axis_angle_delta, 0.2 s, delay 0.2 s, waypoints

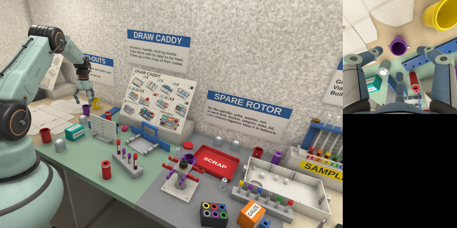R 537 306 955, 0 0 -100, 64 -76 0, 83, tips 0 -50 146, 43 25 147, -43 25 146. Base. Camera -224 -674 1474, 81 39 -44, 47 -88 8

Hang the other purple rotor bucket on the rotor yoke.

position: 0.0 0.0 -0.4; rotation: 0.12 -0.40 -0.91 0.9; gripper: 8.4; thumb: 0.0 -0.1 0.0; index: 0.0 0.0 0.0; middle: 0.0 0.1 0.0
base: 0.0 0.0 0.0
